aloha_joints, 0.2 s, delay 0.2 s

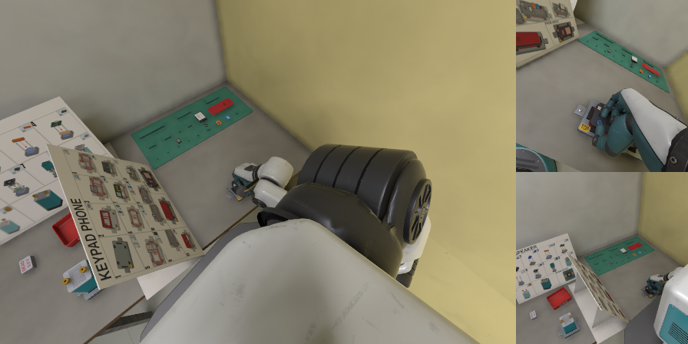R joints -34 18 130 10 -56 27, 280 -258 21, 3 21 -98, 98 -18 -1, 6, tips 18 30 107, 18 59 108, 6 44 67, -10 42 59, -21 41 54. Torso joints 448. Base. Head -50 60. Camera 32 -55 684, 32 -38 -87, -76 -64 0
[-0.597, 0.310, 2.260, 0.175, -0.974, 0.470, 0.06, 0.018, 0.030, 0.107, 0.018, 0.059, 0.108, 0.006, 0.044, 0.067, -0.010, 0.042, 0.059, -0.021, 0.041, 0.054, 0.448, 0.000, 0.000, 0.000, -0.871, 1.046]

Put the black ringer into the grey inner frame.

[-0.611, 0.359, 2.282, 0.184, -0.973, 0.513, 0.04, 0.018, 0.033, 0.107, 0.018, 0.061, 0.108, 0.006, 0.042, 0.071, -0.010, 0.042, 0.061, -0.022, 0.041, 0.056, 0.448, 0.000, 0.000, 0.000, -0.871, 1.045]
